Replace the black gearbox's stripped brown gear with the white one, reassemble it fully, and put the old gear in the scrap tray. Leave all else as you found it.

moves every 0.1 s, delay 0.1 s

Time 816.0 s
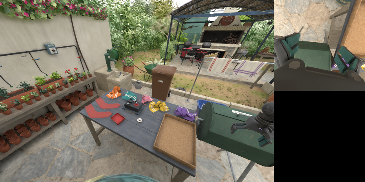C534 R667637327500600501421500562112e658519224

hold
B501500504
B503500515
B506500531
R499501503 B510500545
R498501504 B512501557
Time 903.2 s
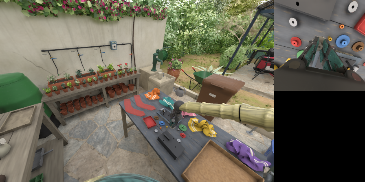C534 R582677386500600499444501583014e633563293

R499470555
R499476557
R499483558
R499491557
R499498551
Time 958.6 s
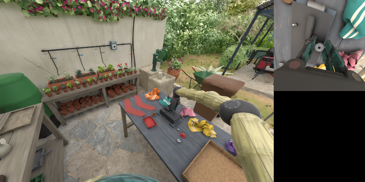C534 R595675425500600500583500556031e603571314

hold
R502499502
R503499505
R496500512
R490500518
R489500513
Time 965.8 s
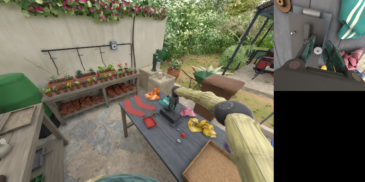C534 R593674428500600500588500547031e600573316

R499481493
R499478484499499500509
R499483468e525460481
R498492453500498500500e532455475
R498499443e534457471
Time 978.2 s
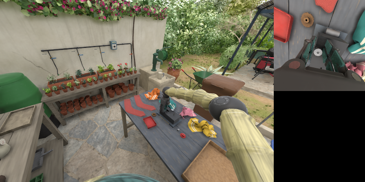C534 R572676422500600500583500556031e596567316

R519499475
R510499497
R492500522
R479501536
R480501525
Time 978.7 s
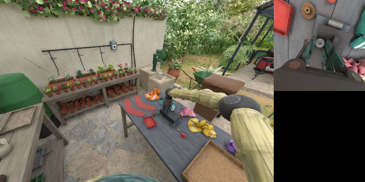C534 R571676425499600499583501556031e596569317

R489500504
R505499482
R516498471
R514499478e520483489
R508500492
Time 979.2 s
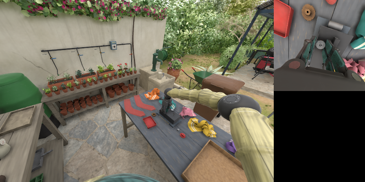C534 R575676418500600500583500556031e600563315

hold
hold
R501499500
R501499500500500500487
hold
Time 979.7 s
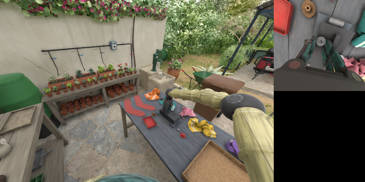C534 R576676418500600500583500556028e601564315

hold
hold
hold
hold
R499500500500510500500
R498500499500520500500
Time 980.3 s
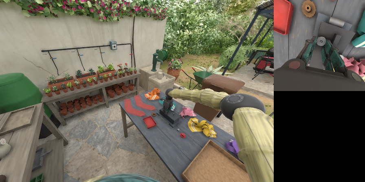C534 R576676418500600500584500555027e601563315

R497500499500525500500
R500500500500500500500
hold
hold
hold
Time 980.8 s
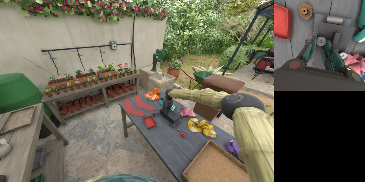C534 R575676418500600500590501544027e601563314

hold
R500500500500499500510
R500500500500499500504
R500499500
R500493500
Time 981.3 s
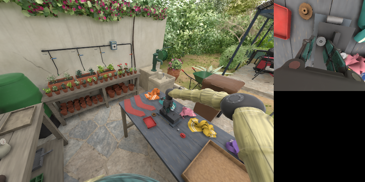C534 R575676418500600500590501545031e601563314

R500487499
R503481494
R507479487500499499508
R516483474500498499500e521471483
R522492461500497500500e530470476
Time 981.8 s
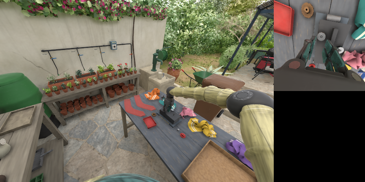C534 R578667412501600500589499546040e606553310

R528500453500496501500e536474472
R529507450500496501500e536480471
R529516450499496500500e534488472
R527523452499496500500e529494476
R526528454499497500500
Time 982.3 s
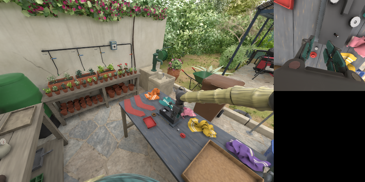C534 R592671389501600501585499552039e624543295

R524531457499497500500
R521531462499497500500
R518527469
R512519478500498500500
R507512486
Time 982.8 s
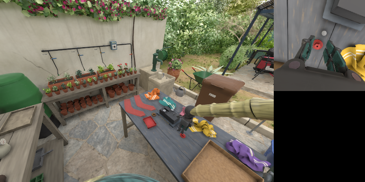C534 R604687368500600500582499557040e634546287

R503505494
hold
hold
hold
hold
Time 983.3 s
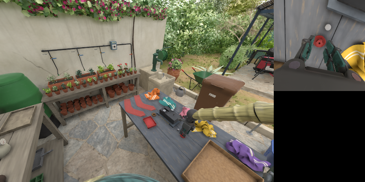C534 R605689366501600500582499557039e635546287

R500506500
R500512500
R500515499
R500513500e498507504
R500508500e498504503
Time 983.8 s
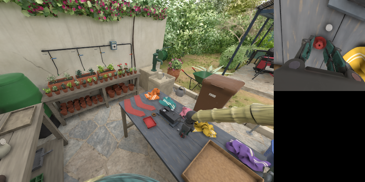C534 R605694366500600500582500557040e635550288

R500503500e499502502
R500501500
hold
hold
R500499500500500500477
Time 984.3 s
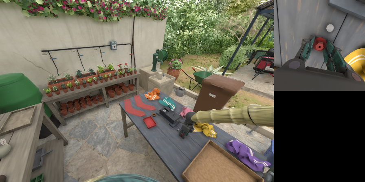C534 R605696366501600500582500557039e634551289

hold
hold
hold
hold
hold
R499493501
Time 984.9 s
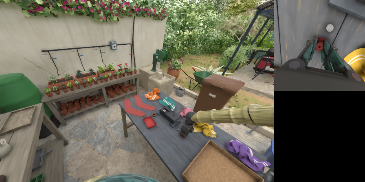C534 R605695366500600500582500557023e634551289

R499484504
R496472514
R493464525
R489460538e486490509
R487461546e481494515
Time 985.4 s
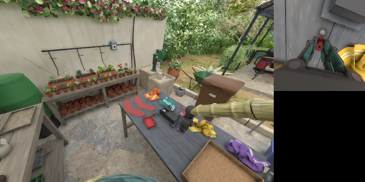C534 R602678379500600500582500557023e632545290

R486463550e478499519
R486465552e477504521
R486476549e475511524
R487487545e476516523
R491497534e480516519
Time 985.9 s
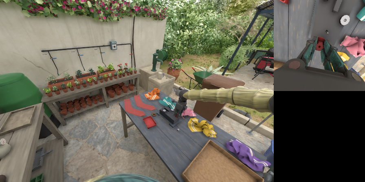C534 R595665403500600499582500557023e619549301

R494503521
R498504509
hold
hold
hold
